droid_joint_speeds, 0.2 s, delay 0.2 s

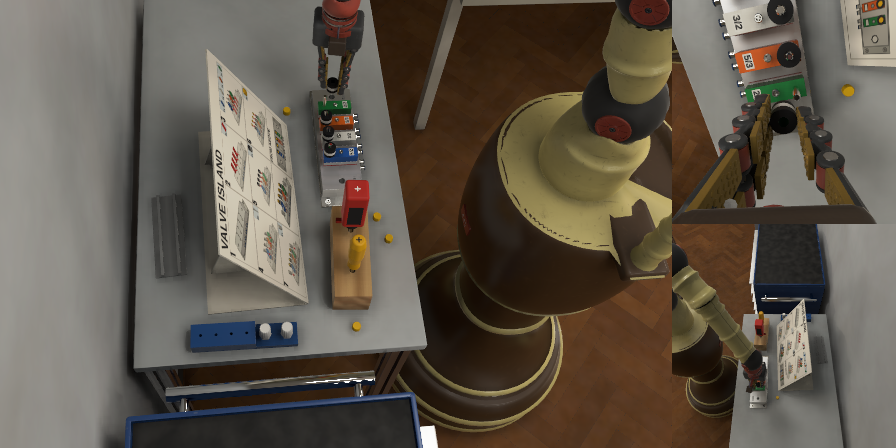R joints 35 13 38 97 -1 32 -115, 448 -292 145, 0 -1 -100, 99 -16 0, 22. Torso joints 313. Base. Camera 616 617 1280, -11 -45 -89, -99 10 7

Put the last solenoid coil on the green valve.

[0.00, 0.03, 0.01, -0.01, 0.04, -0.03, -0.09, 0.88, 0.000, 0.000, 0.000, 0.00]
